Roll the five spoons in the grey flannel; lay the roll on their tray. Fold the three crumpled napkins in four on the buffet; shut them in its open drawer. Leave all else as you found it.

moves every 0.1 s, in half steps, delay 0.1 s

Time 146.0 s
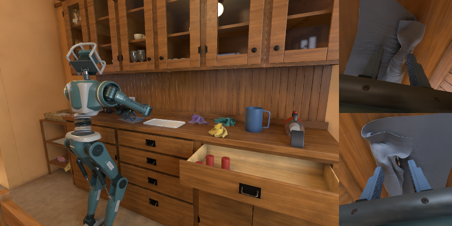C511 R411592683533579551456561434045e450560608 L389592701534579551544439566046e306535709

R497496496493500505500 L499496497494500504500
R495496493493500505522 L495496493493500505522
R492496489490500506500 L492496489490500506500
R492494489487498507500 L492496489487500509500
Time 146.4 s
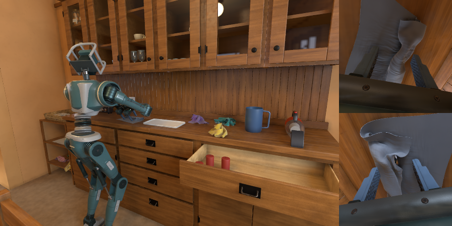C511 R410592682531583546454556431064e450559609 L388591700531583546546445569063e306534710

R497490496481500511500 L497492496482500513500
R503486504477500515500 L503486504477500515500
R505484507473500518500 L505482507473500518500
R504484506470500519500 L505484507470500519500
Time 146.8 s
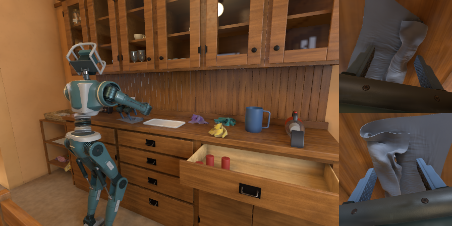C511 R410589682522592533450540423072e449558611 L387589699522592533551460577072e306531710

R503490504470500519500 L504490504470500519500
R501496503470500519500 L501496503470500519500
R500500500472500520500 L500500500473500518500
R500498500476500517500 L500500500476500517500
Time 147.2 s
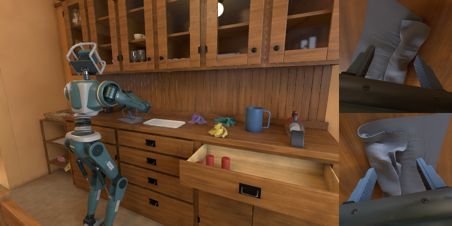C511 R410587682508599512446514417072e447555616 L388587700508599512555486582072e310529710

R500500500483500512500 L501500498481500511500
R500500500489500508500e500486509 L499500497487500507500
L498500499
hold
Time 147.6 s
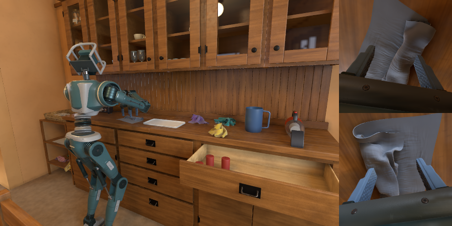C511 R410587682499600500445500416072e446553619 L388587700500600499555501583072e313530709

hold
R504502506500500500508 L504502506500500500497
R508504511 L507504513
R511506519 L512508520
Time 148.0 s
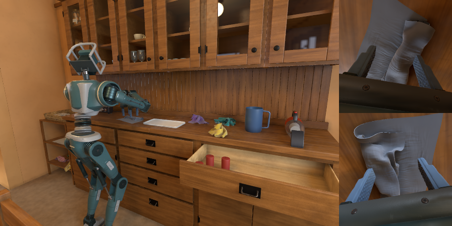C511 R411588683499600500445500416080e446552619 L388587701500600499555501583069e314530709

R514508525 L519508525e517498497
R518508527499500497500 L520510528503500499500e517496497
R518510522 L517510524
R509512513 L509512513
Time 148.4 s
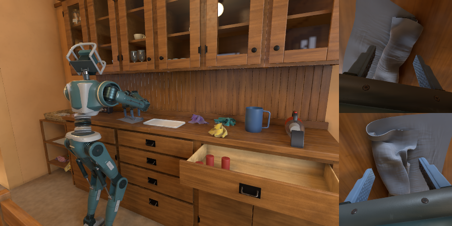C511 R414589688500600499445500416080e444551621 L392589706500600500555500583069e317530709

R502516505 L504516506
R500518500 L502518501
R500518500 L500518500
R502518501 L500518500
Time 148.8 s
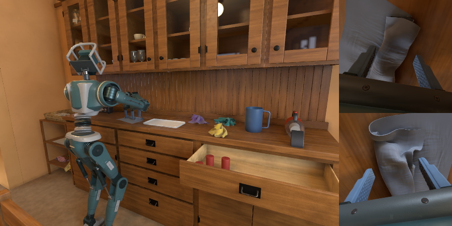C511 R415593689501600499445500416080e444551622 L393593707500600500555500583069e318531708

R500518500 L498518499
R501516498 L500516500
R501514498 L500512500
R500508500 L500508500
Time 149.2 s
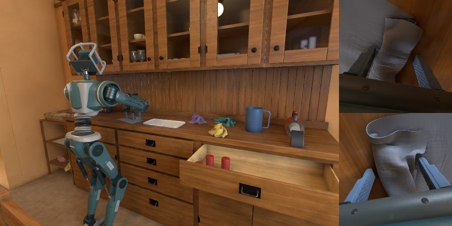C511 R415596689501600499445500416080e443553621 L393596707500600500555500583069e318533708

hold
L500500500
hold
R500500500500502500497 L500498500500500500497
R503500504 L502500501
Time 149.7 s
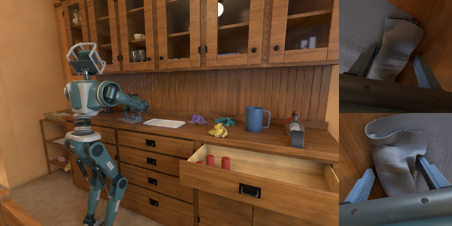C511 R415597689501600499445500416080e443553621 L393597707500600500555500583069e318534708

R504500506500500500497 L504500504500500500497
R504500509502500501497 L505500507500500500497
R506500510500500500497 L504500506500500500497
R507500508500500500497 L504500506500500500497
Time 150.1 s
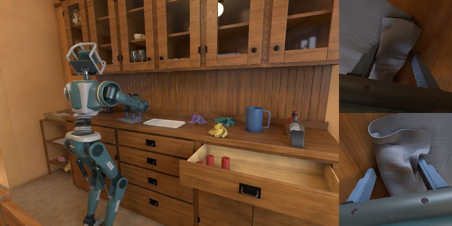C511 R416597691500600500444500417073e443553621 L394597708500600500555500583061e319534708

R505500507500500500497 L504500506500500500497
R505500507500500500497 L504500506500500500497
R504500509500500500497 L504500506500500500497
R504500509500500500497 L504500506500500500497
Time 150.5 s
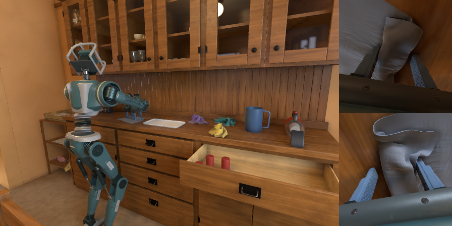C511 R417597692500600500444500417067e442552622 L394597710500600500555500583055e320534707

R505500507500500500497 L504500504500500500497
R504500504500500500497 L503500504500500500497
R501500503500500500497 L502500501500500500497
R500498500500500500497 L500500500500500500497
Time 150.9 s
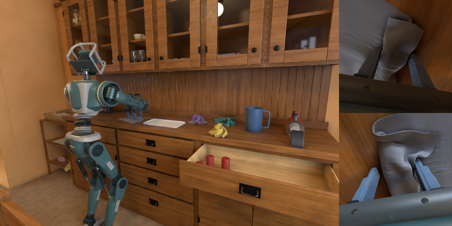C511 R418597694500600499445500417061e442551623 L395597710500600500555500583049e321534707

R500500500500500500497 L500500500500500500497
R500500500500500500497 L500500500500500500497
R500500500500500500497 L500500500500500500497
R500500500500500500497 L500500500500500500497
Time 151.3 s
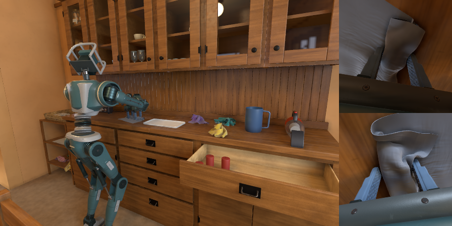C511 R418597694500600499445500417055e442551623 L395597710500600500555500583043e321534707

R500500500500500500497 L500500500500500500497
R500500500500500500497 L500500500500500500497
R500500500500500500497 L500500500500500500497
R500500500500500500497 L500500500500500500497
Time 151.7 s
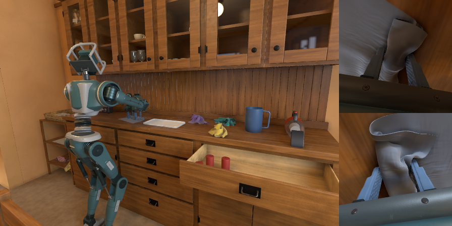C511 R418597694500600499445500417049e442551623 L395597710500600500555500583037e321534707

R500500500500500500497 L500500500500500500497
R500500500500500500497 L500500500500500500497
R500500500500500500497 L500500500500500500497
R500500500500500500497 L500500500500500500497
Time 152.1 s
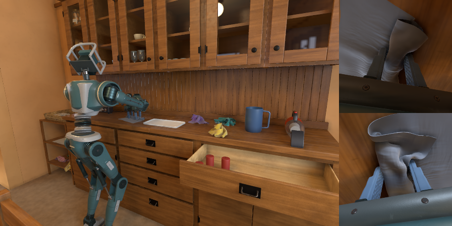C511 R418597694500600499445500417043e442551623 L395597710500600500555500583032e321534707

R500500500500500500497 L500500500500500500497
R500500500500500500497 L500500500500500500497
R500500500500500500497 L500500500500500500497
R500500500500500500497
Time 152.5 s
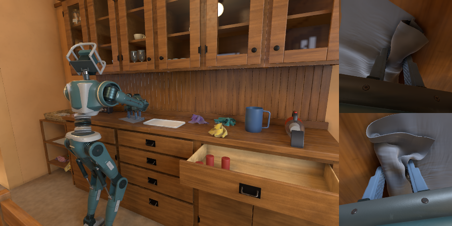C511 R418597694500600499445500417037e442551623 L395597710500600500555500583026e321534707

R500500500500500500497 L500502500500500500497
R500500500500500500497
R500502500500500500497 L500500500500500500497
hold
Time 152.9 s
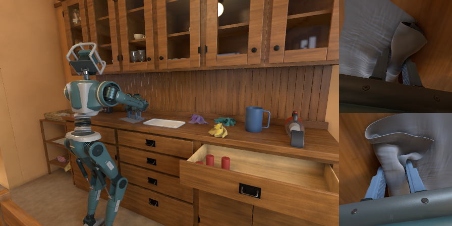C511 R418597694500600499445500417032e442551623 L395597710500600500555500583023e321534707

R500500500500500500497
R500500500 L500502500500500500497
R500500500500500500497
hold
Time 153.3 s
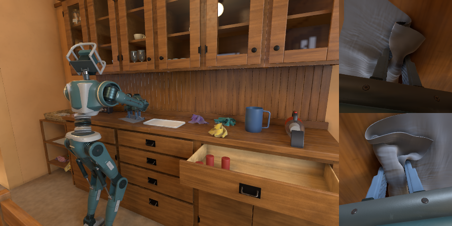C511 R418597693500600499445500417030e442551623 L395597710500600500555500583022e320534707

hold
hold
hold
R500498500505500498500 L500498500503498499500
R498496499509498496500 L501494498507498495500
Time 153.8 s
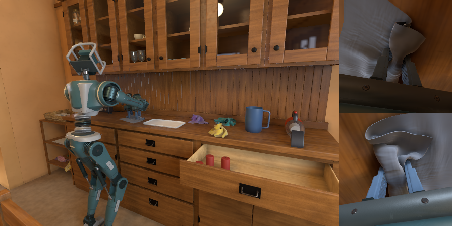C511 R418597694501600500445500417030e442551623 L395597710500600501555499583022e320534707

R496492498515498492500 L499490497513498491500
R497488496520500488500 L497486496520498488500
R496488494523500485497 L496488496523500485500
R495490493526500484497 L495490493526500484500e472490506
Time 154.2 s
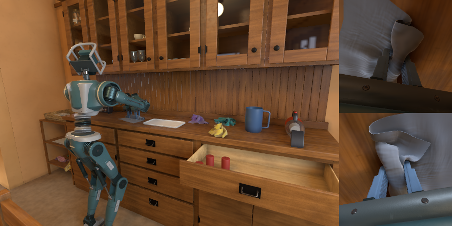C511 R418595693508599512446515417028e445552620 L395594710508599512554486583021e317533708

R496490491526500484497 L494490490526500484497e475488505
R496490491526500484497 L493490487526500484500
R494490490526500484497 L492490489526500484500
R493492492524500483497 L494490490524500483497
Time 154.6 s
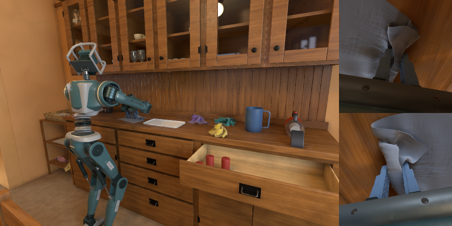C511 R417593691520593532449537422021e449554615 L393592707520593531551463578017e311531710

R494492490525500481497 L494492490524500483500
R492490489526500484497 L492494489526500484497
R492492489525500486497 L492492489526500484500
R493492492523500485497 L493492487523500485497
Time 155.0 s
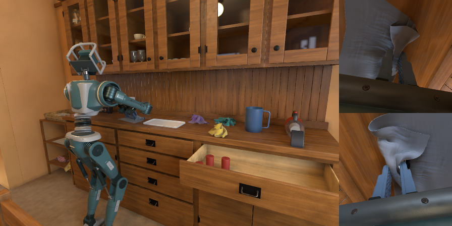C511 R415590689531582549455558432015e451556611 L392591705531582548545443569011e307532710

R496494496517500488497 L496494491517500488500
R497496496510502494497 L498496495510500494500
R499500497504502496497 L498498499505500498500
R500500500501500498500 L500500500503500499500
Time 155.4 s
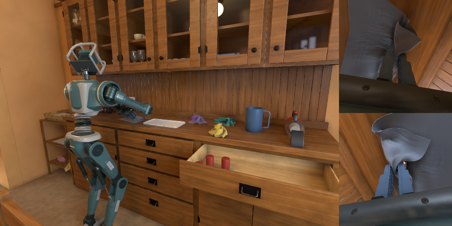C511 R414589688537573557459568439008e451558609 L391589704537574557540432562010e307534709

R500500500500500500497
hold
hold
hold
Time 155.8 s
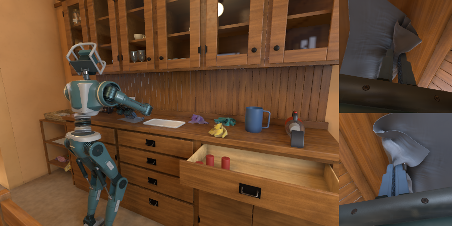C511 R414589688538573557460569439002e451558609 L391589704537573557540432561010e307534709

hold
hold
R500502500499500502500 L500500500498500499500
R500502500496500503500 L500502500495500502500
R502506501491500504500 L500504500493500505500
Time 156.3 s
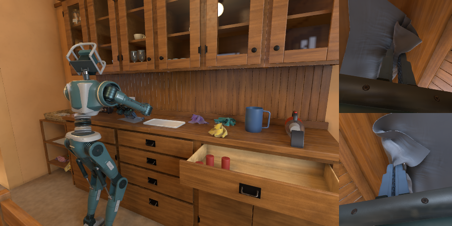C511 R414589688537573557459568439002e451558609 L391589704537573557540432562010e306534709

R504508502487500509500 L502506501489500508500
R504510502483500512500 L504508502484500510500
R500500500504500496500 L500498500504500497500
hold
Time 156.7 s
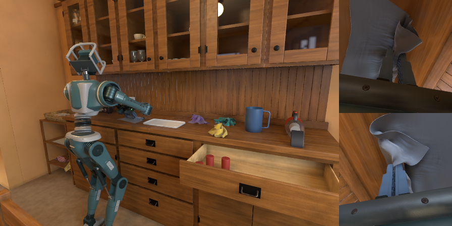C511 R414590688533580551456560434002e451558610 L391590704533580550544440567010e307534709

hold
hold
hold
hold
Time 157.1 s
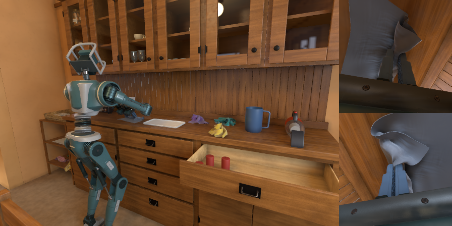C511 R414590688536576555458565437002e451558609 L391590704536576554542435564010e307534709

hold
R500500500499500502500
R500502500496500504500 L500502500496500503500
R502504501490500506500 L502504501493500505500
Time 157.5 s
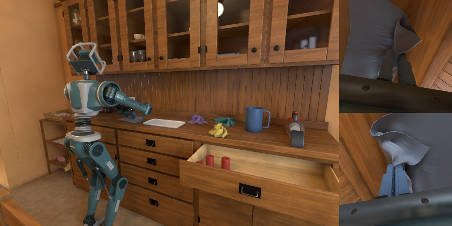C511 R414590688536576554458565437002e451558609 L391590704535576554542435564010e307534709

R501508503487500509500 L502506501487500507500
R501510503484500510500 L501508503484500510500
R502512501483500512500 L501508503483500512500
R500500500503500499500 L500498500504500497500
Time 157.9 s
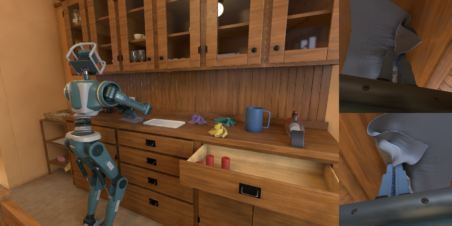C511 R414590688531582548454557432002e450557610 L391591704531582547545443569010e307533710

hold
R500502500
hold
hold
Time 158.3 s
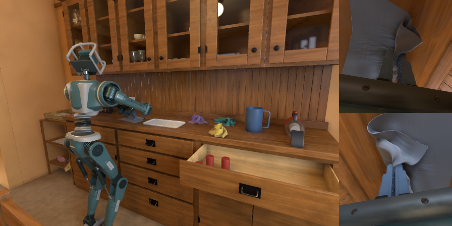C511 R414590688531581549455558432002e450558610 L391591704532581549544442568010e307534709

hold
hold
R499500497 L501500498
R497502492 L499500497
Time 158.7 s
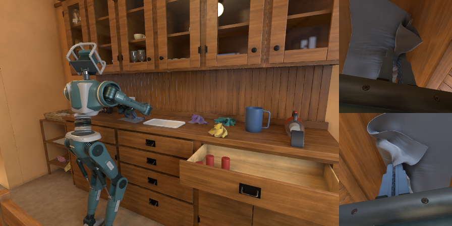C511 R414590688531581549455558432002e450558610 L391591704532581549544442568010e307534709

R496502491 L497502496
R494500490 L497502496499500502500
R494500490498500499500 L498500495
R494502490
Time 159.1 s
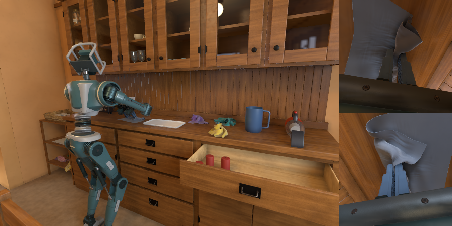C511 R413590686531582549455558432002e450558610 L391591703532582548545442568010e307534709

R494502490 L499500497
R496504491497500501500 L497502496497500501500
R498508495 L497504496495500502500
R496510498496500503500 L498506499494500504500
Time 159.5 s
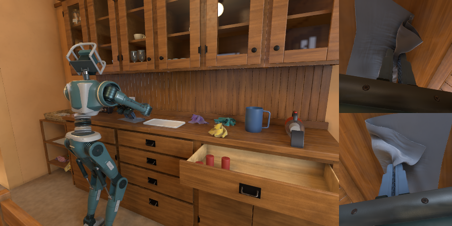C511 R412591684531582547455557431002e450559609 L390591702531582548545443569010e307534709

R496512498494500504500 L498506499
R499510497 L499506497496500503500
R501508498497500501500
R500504500
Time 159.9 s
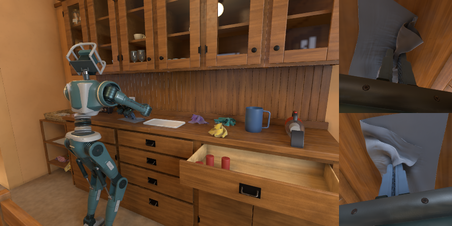C511 R411593684530584545454554430002e450560609 L390592702529584545546446571010e307534709

R500502500499500502500
hold
hold
hold
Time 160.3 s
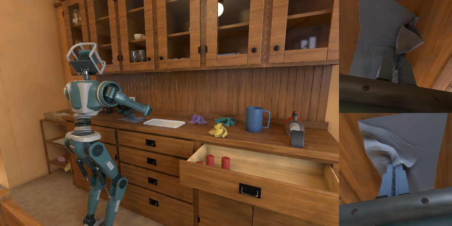C511 R411594684529585544453553429002e450560609 L390592702529585545546447571010e307534709

R500500500500500500513 L500500500500500500514
hold
hold
hold
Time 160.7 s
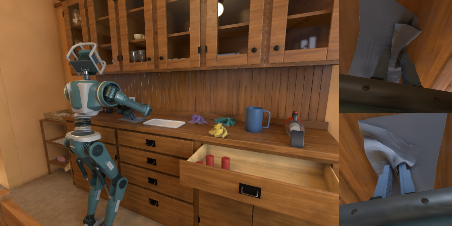C511 R411594684529585544453553429015e450560609 L390593702529585545546447571024e307534709

hold
hold
hold
hold
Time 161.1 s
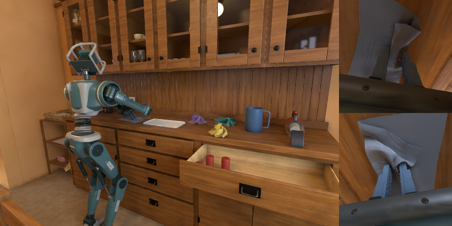C511 R411594684529585544453553429015e450560609 L390592702529585545546447571024e307534709

hold
hold
hold
hold
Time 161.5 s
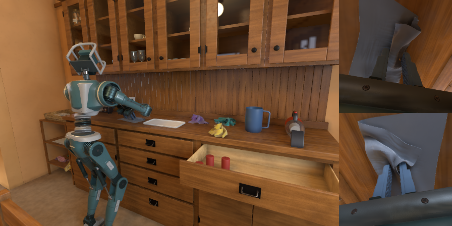C511 R411594684529585544453553429015e450560609 L390592702529585545546447571024e307534709

hold
R498498499 L499496497
R496492496 L497492496
R493484492 L495484493
